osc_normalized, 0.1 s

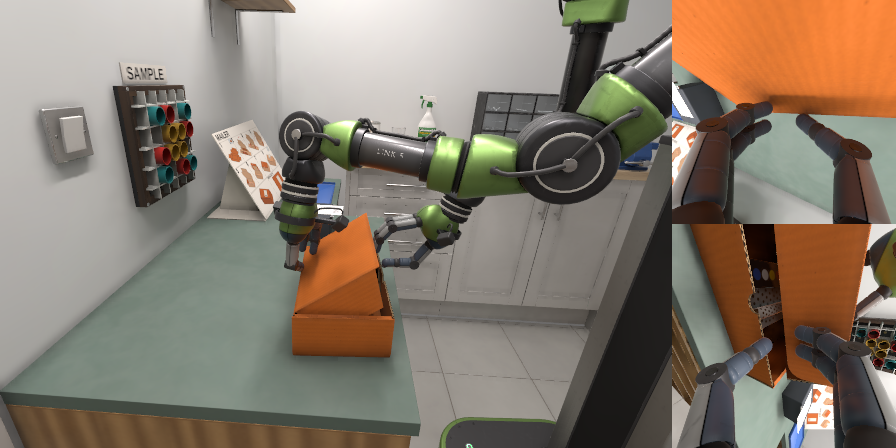R 470 -46 927, 85 1 -53, 53 1 85, 25, tips 0 -22 145, 12 20 146, -12 20 146. L 626 -28 925, -3 -46 -89, 29 85 -45, 26, tips 0 22 145, 12 -21 147, -12 -21 147. Base. Camera 570 578 1240, -1 -93 -38, -100 -1 3

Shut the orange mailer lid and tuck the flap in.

[-0.016, 0.001, -0.022, 0.001, 0.028, 0.000, 0.58, 0.000, 0.000, 0.000, 0.000, 0.000, 0.000, 0.000, 0.000, 0.000, 0.000, -0.004, -0.007, 0.095, -0.002, 0.002, 0.34, 0.000, 0.000, 0.000, 0.000, 0.000, 0.000, 0.000, 0.000, 0.000, 0.000, 0.000, 0.000]
